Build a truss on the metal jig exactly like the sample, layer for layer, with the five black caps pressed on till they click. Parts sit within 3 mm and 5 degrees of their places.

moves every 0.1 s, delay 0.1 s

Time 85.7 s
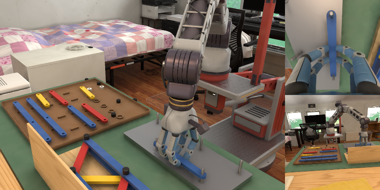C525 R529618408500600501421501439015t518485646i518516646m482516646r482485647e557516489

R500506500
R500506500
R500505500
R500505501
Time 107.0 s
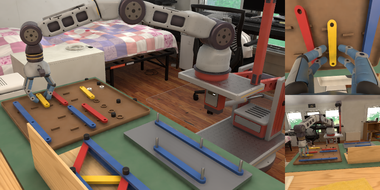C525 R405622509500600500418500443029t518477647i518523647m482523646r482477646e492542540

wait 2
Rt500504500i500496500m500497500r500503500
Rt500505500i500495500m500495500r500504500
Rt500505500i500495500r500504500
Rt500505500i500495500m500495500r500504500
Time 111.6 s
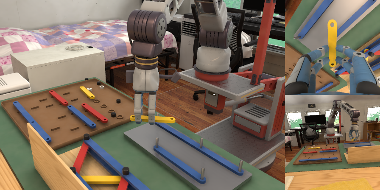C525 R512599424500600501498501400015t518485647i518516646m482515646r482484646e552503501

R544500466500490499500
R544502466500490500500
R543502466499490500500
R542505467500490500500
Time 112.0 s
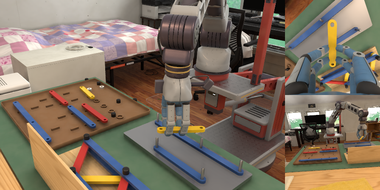C525 R528599411500600501511501401015t518485647i518516646m482515646r482484646e558507495

R540506468500490500500
R536509473499492500500
R529511478499493499500
R519514485500494499500
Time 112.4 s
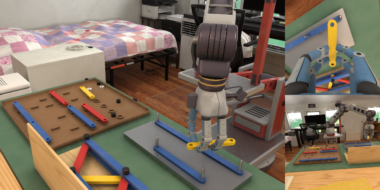C525 R545601398500600500524500403015t518485647i518516646m482515646r482484646e566516486

R511517491500496500500
R505514496
R502510499
hold
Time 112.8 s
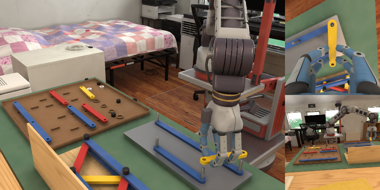C525 R551607393500600500530500405015t518485647i518516646m482515646r482484646e568522482

hold
hold
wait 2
R499501500
R499503500500499500500
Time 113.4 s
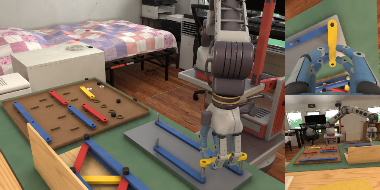C525 R551608393500600500530500405015t518485647i518516646m482515646r482484646e568522482

R499504500
R500505500
R500506500
R500506500
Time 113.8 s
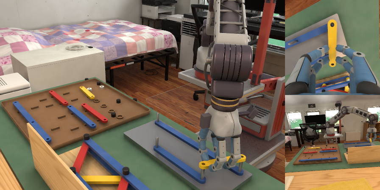C525 R550610393500600500531500405015t518485647i518516646m482515646r482484646e568522482

R500506500
R500506500
R500506500
R500506500
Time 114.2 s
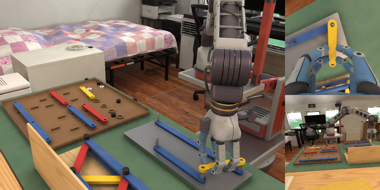C525 R550613393500600500531500405015t518485647i518516646m482515646r482484646e568523481

R500506500
R500506500
R500506500
R500506500
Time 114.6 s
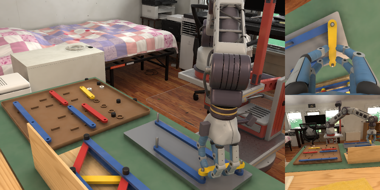C525 R550615393500600500531500405015t518485647i518516646m482515646r482484646e568524481

R500505500
R500505500
R500506500
R500506500
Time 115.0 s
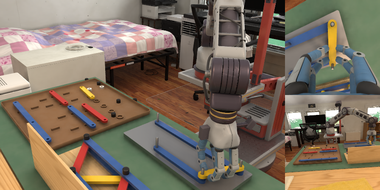C525 R550618393500600500531500405015t518485647i518516646m482515646r482484646e568525481

R500505500
R500504500
hold
R500500500
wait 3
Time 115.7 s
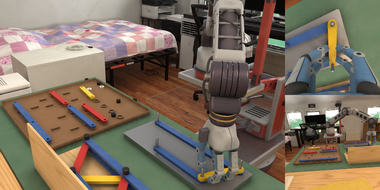C525 R550619393500600500531500405016t518484647i518517647m482516646r482483646e568526480

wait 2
Rt500508497i500489496m500490496r500510496
Rt500502499i500497499m500497499r500503499
Rt500499500i500501500m500501500r500499500
hold
Rt500499500i500501500m500501500r500499500
Rt500499500
Rt500496500i500503500m500503500r500497500
Rt500494500i500505500m500505500r500495500
Rr500495500
Rt500498500r500497500
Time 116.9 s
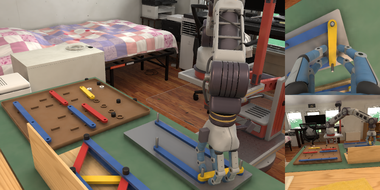C525 R550619393500600500531500405028t518478647i518522647m482521646r482478646e568526480

Rr500499500
Rm500501500
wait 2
R500496500
R500491500
R500484501500501500500
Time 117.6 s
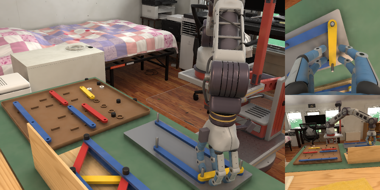C525 R550619393500600500531500405030t518477647i518523647m482523647r482477646e568526480

R499479502500502500500
R494477508500504500500
R487479515500506500500
R480482524500509499500
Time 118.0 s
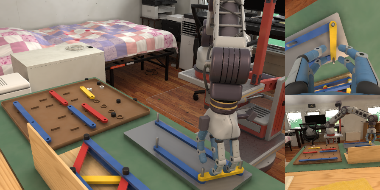C525 R549611394500600500528500404030t518477647i518523647m482523647r482477646e568521483

R474486532500511499500
R469491538500512499500
R467493541500512500500
R466496542501512500500
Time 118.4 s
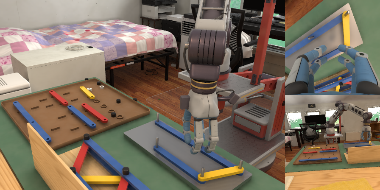C525 R539605407501600500513499401030t518477647i518523647m482523647r482477646e563509492

R466497542501513500500
R466500542501513499500
R466499543500513499500
R466500542500513500500
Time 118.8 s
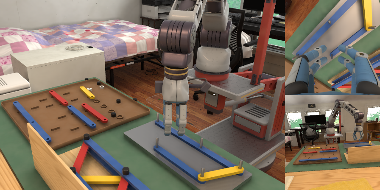C525 R523604427502600500493500400030t518477647i518523647m482523647r482477646e555498506

R466499543500513500500
R466500543501512499500
R466500542500512499500
R466501542500513500500
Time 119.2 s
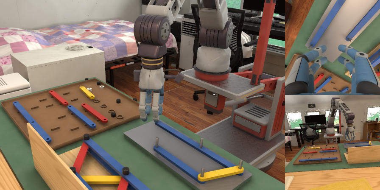C525 R509604445503600499474500403030t518477647i518523647m482523647r482477646e549492516

R466499543500513500500
R466500543501513500500
R466499542501513500500
R466500542500513500500
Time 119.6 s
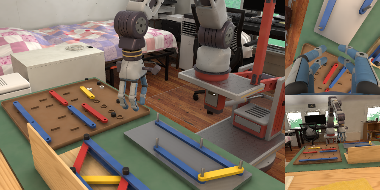C525 R497604461503600498458500409030t518477647i518523647m482523647r482477646e545490523

R466500542500512500500
R466500543500512500500
R466500543500513500500
R466500543500513500500
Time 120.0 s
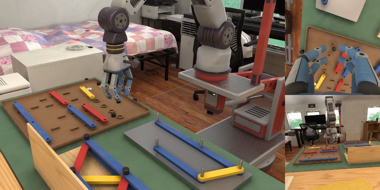C525 R483604479503600497443500418030t518477647i518523647m482523647r482477646e539488532

R466501542500513499500
R466502542500513499500
R466504543500513500500
R467506542500512500500
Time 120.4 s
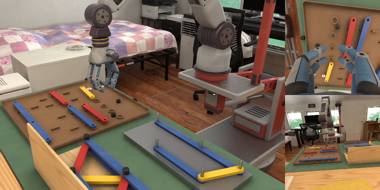C525 R467604500504600496426500432030t518477647i518523647m482523647r482477646e530489542

R469509539500512500500
R473513534501511500500
R478516527501509500500
R487519517500507500500
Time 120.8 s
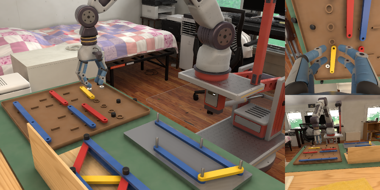C525 R456608514504600495417500444030t518477647i518523647m482523647r482477646e524492547

R493520509500505501500
R497516504
R500511501
R501504500500500500500
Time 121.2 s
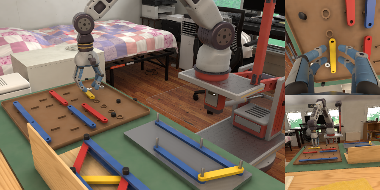C525 R452616519503600495413500451030t518477647i518523647m482523647r482477646e519496548

hold
R500500500
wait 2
R500501499
R499502499
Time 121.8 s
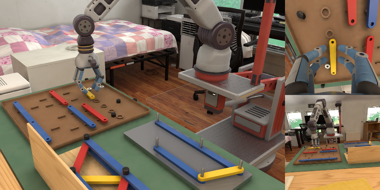C525 R452617519503600495413500451030t518477647i518523647m482523647r482477646e519496548

R499504499
R500505500
R500506500
R500506500
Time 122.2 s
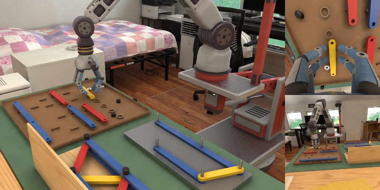C525 R452618519503600495413500451030t518477647i518523647m482523647r482477646e518497548

R500506500
R500506500
R500506500
R500506500
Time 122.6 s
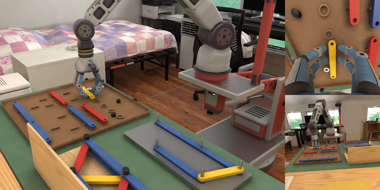C525 R451621519503600495413500451030t518477647i518523647m482523647r482477646e517498547

R500505500
R500504500
R500502500
hold
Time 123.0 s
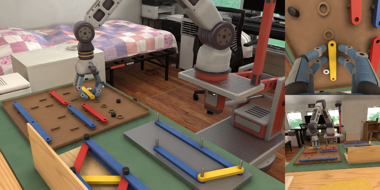C525 R452623519503600495413500451030t518477647i518523647m482523647r482477646e516499547

hold
Rt500502500i500498500m500498500r500501500
Rt500505500i500495500m500495500r500504500
Rt500505500i500495500
Rt500505500i500495500m500495500r500504500
Rt500505500i500494500m500495500r500504500
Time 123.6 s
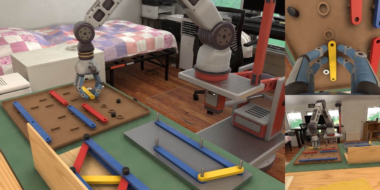C525 R452623519503600495413500451022t518482647i518519647m482519647r482480646e516499547

Rt500505500i500494500m500495500r500504500
Rt500500499i500499499m500498500r500504500
Rt500504499i500494498m500496499r500503499
Rt500509496i500488495m500490496r500509496
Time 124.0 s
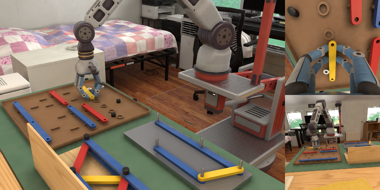C525 R451623519503600495413500451018t518483647i518517647m482516647r482483647e516499547

Rt500513495i500482493m500484493r500515494
Rt500513494i500481492m500483492r500516493
Rt500512495m500483493r500515494
hold
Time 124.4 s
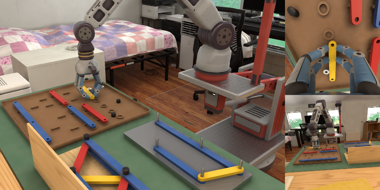C525 R452623519503600495413500451015t518485646i518516647m482515646r482484646e516499547

hold
R500496500
R500490500
R500482500500499500500
R502475498500497500500
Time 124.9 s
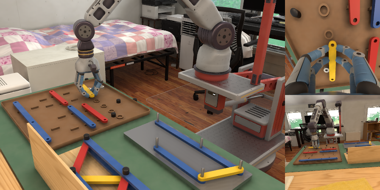C525 R452619519503600495413500450015t518485646i518516647m482515646r482484646e518497548

R507469493500494500500
R513467487500491500500
R521468478501490500500
R528472470501489500500
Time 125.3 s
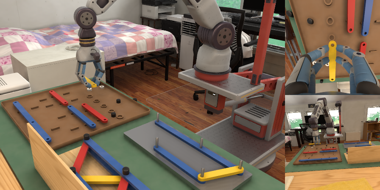C525 R457606513503600496419500441015t518485646i518516647m482515646r482484646e526490547

R534480464501488500500
R537487462500488500500
R539493460500488500500
R538495459500488500500
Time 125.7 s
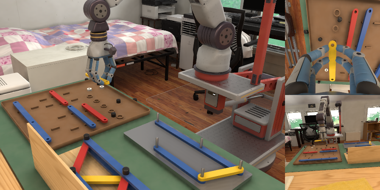C525 R470600499503600497429500429015t518485646i518516647m482515646r482484646e534486543

R539498459500487500500
R539499459500487500500
R539500459500488500500
R539500459500488500500
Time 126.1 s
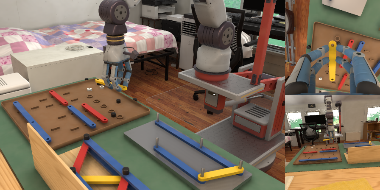C525 R486599482503600498444500417015t518485646i518516647m482515646r482484646e542484536

R539500460500488500500
R539500459500488500500
R539500459500488500500
R539500459500488500500
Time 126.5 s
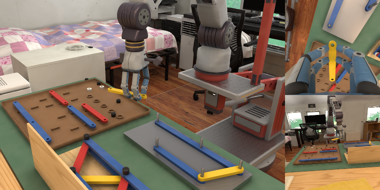C525 R504599463502600500461501408015t518485646i518516647m482515646r482484646e551485526

R539500460499488500500
R539500460499488500500
R539500459500487500500
R539502459500487501500
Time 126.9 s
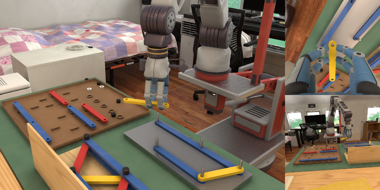C525 R519599448502600500476500403015t518485646i518516647m482515646r482484646e556487519

R539505461500488501500
R537506463499489500500
R532509467499490500500
R526510473500491500500
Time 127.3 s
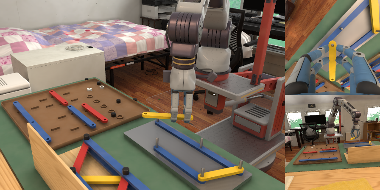C525 R536601430501600500495500400015t518485646i518516647m482515646r482484646e563493507

R518515481500493500500
R510517489499496500500
R504514496499498500500
R502510499
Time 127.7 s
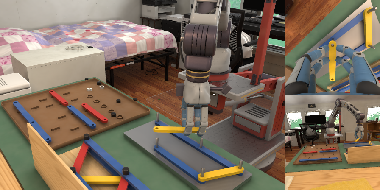C525 R541607424500600500502500400015t518485646i518516647m482515646r482484646e565497502

hold
R500502500
hold
hold
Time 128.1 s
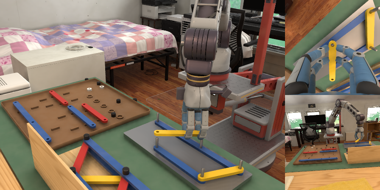C525 R541609424501600500502500400015t518485646i518516647m482515646r482484646e565498501

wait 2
R499502499
R499504499
R499505500
R500505500
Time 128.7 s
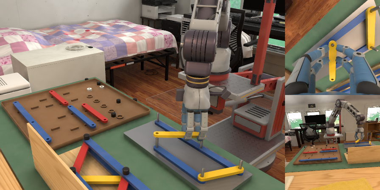C525 R541610424501600500502500400015t518485646i518516647m482515646r482484646e564499501

R500506500
R500506500
R500506500
R500506500
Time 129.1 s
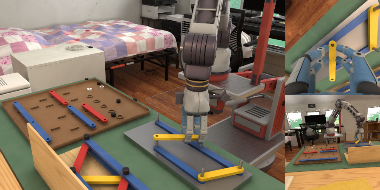C525 R541612424501600500502500400015t518485646i518516647m482515646r482484646e564500500

R500506500
R500506500
R500506500
R500505500
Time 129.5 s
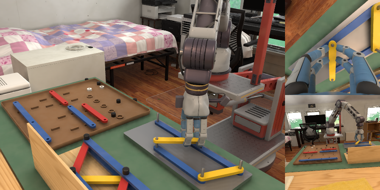C525 R541615424501600500502500400015t518485646i518516647m482515646r482484646e564501499

R500506500
R500506500
R500506500
R500505500
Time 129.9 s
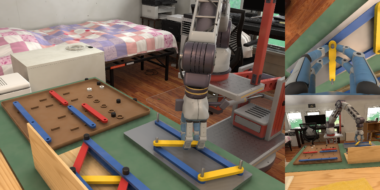C525 R541618424501600500502500400015t518485646i518516647m482515646r482484646e563502498

R500506500
R500505500
R500500500
hold
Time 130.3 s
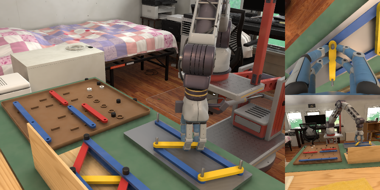C525 R541618424501600500502500400014t518485646i518516647m482515646r482484646e563502498

hold
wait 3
Rt500506498i500491497m500492497r500508497
Rt500501500i500499500m500499500r500501500
Rt500499500i500501500m500501500r500499500
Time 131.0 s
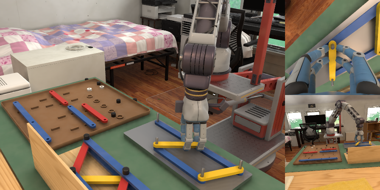C525 R541618424501600500502500400016t518485646i518517647m482516646r482483646e563502498

hold
Rt500499500i500500499m500500499r500499500
Rt500498500i500501500m500501500r500499500
Rt500494500i500505500m500505500r500495500
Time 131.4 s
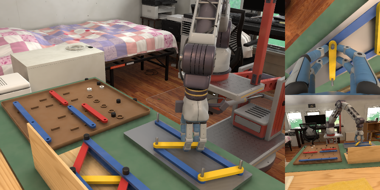C525 R541618424501600500502500400018t518484646i518518647m482517646r482482646e563502498

Rt500492500i500506500m500506500r500495500
Rt500493500i500504500m500504500
Rt500495500m500502500r500499500
hold
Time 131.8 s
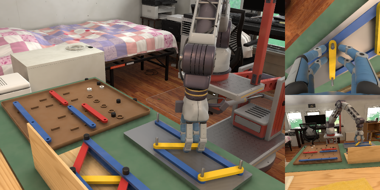C525 R541618424501600500502500400031t518476646i518523647m482522646r482477646e563502498

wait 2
R500497500t500500501
R500494500t500501501
R500490500t500502500
R500488500t500503500
